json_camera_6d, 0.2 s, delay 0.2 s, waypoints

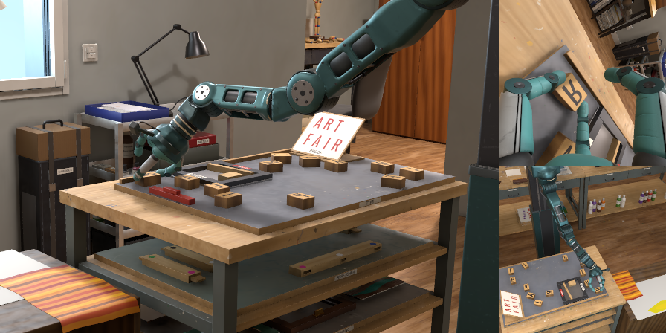R -244 2 1963, -54 49 68, 43 -54 73, 59, tips 0 -35 152, 37 21 152, -31 18 153. Base. Camera 1347, 3 -98 -22
{"arm": {"position": [-0.244, 0.002, 1.963], "rotation": [-0.726, -0.683, -0.082, 0.426, -0.540, 0.726], "gripper": 0.059, "thumb": [0.000, -0.035, 0.152], "index": [0.037, 0.021, 0.152], "middle": [-0.031, 0.018, 0.153]}, "base": [0.000, 0.000, 0.000]}

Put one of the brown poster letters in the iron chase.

{"arm": {"position": [-0.243, -0.006, 1.961], "rotation": [-0.728, -0.681, -0.081, 0.421, -0.537, 0.731], "gripper": 0.045, "thumb": [0.000, -0.029, 0.151], "index": [0.037, 0.022, 0.153], "middle": [-0.022, 0.012, 0.150]}, "base": [0.000, 0.000, 0.000]}
